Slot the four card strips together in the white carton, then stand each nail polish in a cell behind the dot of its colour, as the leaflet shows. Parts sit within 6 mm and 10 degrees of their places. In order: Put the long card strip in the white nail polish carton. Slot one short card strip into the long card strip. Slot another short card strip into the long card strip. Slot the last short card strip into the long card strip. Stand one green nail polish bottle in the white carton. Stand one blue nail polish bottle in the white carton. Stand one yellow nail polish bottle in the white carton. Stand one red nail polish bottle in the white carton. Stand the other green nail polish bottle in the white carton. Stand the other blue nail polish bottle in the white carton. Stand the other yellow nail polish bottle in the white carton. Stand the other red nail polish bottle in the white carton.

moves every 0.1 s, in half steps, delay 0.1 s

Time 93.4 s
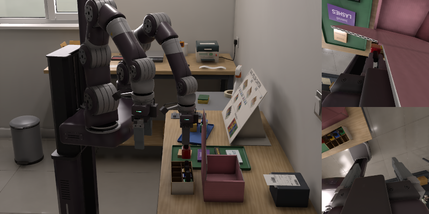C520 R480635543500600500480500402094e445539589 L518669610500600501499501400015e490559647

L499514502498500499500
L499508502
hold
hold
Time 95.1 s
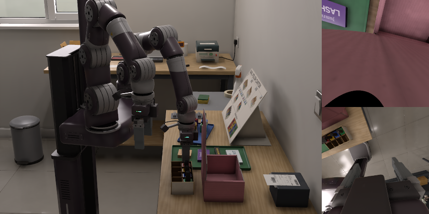C520 R480635543500600500480500402094e445539589 L518687611500600497500497400015e496570641

hold
hold
hold
L499498504
hold
L499498504
hold
hold
L499498502500500500514
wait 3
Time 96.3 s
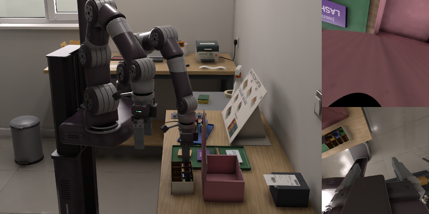C520 R480635543500600500480500402094e445539589 L519687611500600497500497400015e497570641

hold
hold
L499494502
L499470504
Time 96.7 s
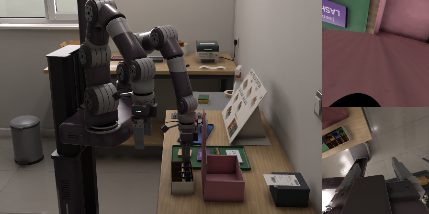C520 R480635543500600500480500402094e445539589 L519687611500600497500497400029e497570641

L498444508
L494430536500502500500
L491430568500504500500
L503448592500506500500
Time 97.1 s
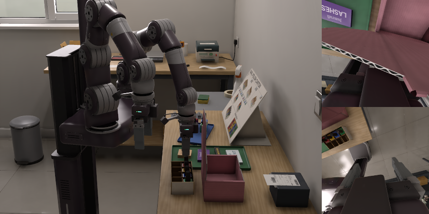C520 R480635543500600500480500402094e445539589 L518676616500600497499497400029e492559650

L517472607502506501500
L526488612504506501500
L530496613504506501500
L533502611502506501500
